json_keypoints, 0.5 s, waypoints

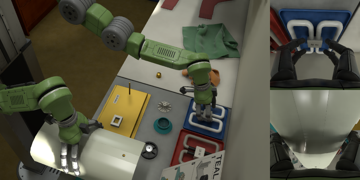R 346 -202 951, 21 0 -98, 0 100 0, 126, tips 18 -85 139, 18 84 139, -18 82 141, -18 -83 140. L 699 164 832, 35 -1 -94, 2 100 0, 53, tips 18 35 146, 18 -34 146, -18 -34 146, -18 34 146. Base. Camera 612 -515 1704, -20 60 -77, 94 34 2
{"right": {"points": [320.8, -201.9, 1068.3, 345.9, -274.7, 950.8, 346.0, -128.6, 951.1], "thumb": [18.4, -85.3, 138.6], "index": [18.4, 83.8, 139.1], "middle": [-18.4, 82.2, 140.9], "ring": [-18.4, -83.3, 140.4]}, "left": {"points": [657.6, 164.2, 944.5, 699.7, 200.0, 831.9, 698.4, 127.1, 831.9], "thumb": [18.1, 34.6, 146.2], "index": [18.4, -34.3, 146.1], "middle": [-18.4, -34.3, 146.2], "ring": [-18.4, 34.1, 146.1]}, "base": [0.0, 0.0, 0.000]}

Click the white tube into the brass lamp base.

{"right": {"points": [320.2, -201.7, 1069.6, 344.9, -274.9, 952.3, 344.6, -128.8, 952.1], "thumb": [17.8, -59.3, 146.8], "index": [18.4, 42.8, 148.3], "middle": [-18.4, 11.2, 145.9], "ring": [-18.4, -7.4, 143.3]}, "left": {"points": [658.2, 164.3, 929.0, 700.8, 200.0, 816.6, 699.5, 126.9, 816.6], "thumb": [18.1, 34.2, 146.3], "index": [18.4, -34.7, 146.1], "middle": [-18.4, -34.6, 146.2], "ring": [-18.4, 34.4, 146.2]}, "base": [0.7, -0.6, -0.001]}
